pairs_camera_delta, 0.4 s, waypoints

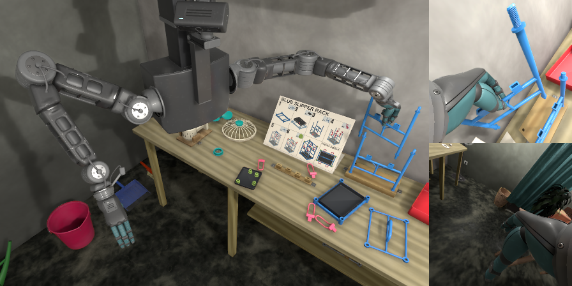R -312 295 967, 3 78 63, 54 52 -66, 96, tips 15 -12 123, 21 106 124, 4 106 125, -13 107 122. L 781 -92 1272, 3 78 63, -90 30 -32, 5, tips 15 -38 125, 21 -59 126, 4 -58 125, -10 -40 66. Base. Camera 1078, -3 -78 -63

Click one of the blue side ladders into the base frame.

R: position x=+0 y=+0 z=+0 | L: position x=-51 y=-33 z=-46 rotation rx=+0.6 ry=+13.1 rz=+10.8 grip=-5 thumb thumb_x=-1 thumb_y=-15 thumb_z=-5 index index_x=+0 index_y=+6 index_z=-2 middle middle_x=+0 middle_y=+8 middle_z=-3 ring ring_x=+0 ring_y=+0 ring_z=+0 | base forward=+0 left=+0 turn_left=+0.0
